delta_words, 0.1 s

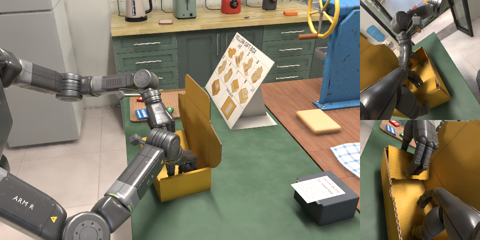R -25 671 831, 0 100 1, 45 -1 90, 48, tips 14 13 123, 24 77 125, 6 76 125, -10 42 60, -21 40 55. L -88 627 955, 5 99 -12, -42 13 90, 48, tips 15 -15 124, 23 -79 125, 7 -79 126, -9 -41 65, -21 -39 60. Base. Camera 688, -1 49 87, 100 3 0

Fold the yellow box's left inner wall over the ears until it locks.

R left 1 down 16 near 3 tipaway 0 close 15t502506500i500499500m500501501r500500500l501500500 L right 1 down 4 away 1 tipaway 2 cw 1 tipleft 1 close 8t500495500i500505500m499501499r500500500l500500500 B500500500
